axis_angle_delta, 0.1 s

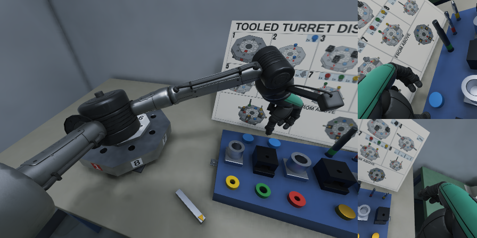R 372 -401 307, 0 1 -100, 90 -43 0, 96, tips 15 -12 123, 21 106 124, 4 106 125, -13 107 122, -28 104 102. L 533 -138 70, 0 0 -100, -70 71 0, 45, tips 15 -17 124, 24 -77 125, 6 -77 125, -10 -41 66, -21 -39 60. Base. Head 17 32. Camera 154 26 383, 72 25 -65, 29 -96 -5

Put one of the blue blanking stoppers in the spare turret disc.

right position: 0.0 0.0 0.0; rotation: -0.82 0.45 0.37 0.1
left position: -0.1 -0.3 -1.0; rotation: -0.34 0.19 0.92 0.1; gripper: 4.5; thumb: 0.0 0.0 0.0; index: 0.0 0.0 0.0; middle: 0.0 0.0 0.0; ring: 0.0 0.0 0.0; little: 0.0 0.0 0.0
